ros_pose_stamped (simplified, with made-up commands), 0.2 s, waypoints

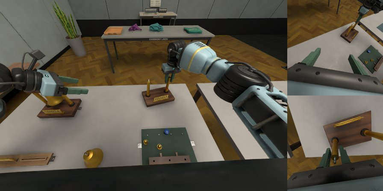R 664 -195 957, 0 0 -100, -18 98 0, 28. L 488 261 1085, 53 -55 -65, -72 -70 1, 90. Base. Camera 165 -4 1366, 67 -3 -74, -4 -100 0
right_pose: {position: {x: 0.6643, y: -0.1946, z: 0.9566}, orientation: {x: 0.091, y: -0.996, z: 0.000, w: 0.002}}
right_gripper: {position: 0.0277}
left_pose: {position: {x: 0.4884, y: 0.2614, z: 1.0855}, orientation: {x: 0.836, y: -0.352, z: 0.385, w: 0.168}}
left_gripper: {position: 0.0899}
base: {forward: 0.0000, left: 0.0000, turn_left: 0.000}

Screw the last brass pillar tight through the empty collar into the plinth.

right_pose: {position: {x: 0.6642, y: -0.1947, z: 0.9565}, orientation: {x: 0.108, y: -0.994, z: 0.000, w: 0.001}}
left_pose: {position: {x: 0.4884, y: 0.2615, z: 1.0854}, orientation: {x: 0.836, y: -0.352, z: 0.385, w: 0.168}}
base: {forward: 0.0001, left: 0.0000, turn_left: 0.000}
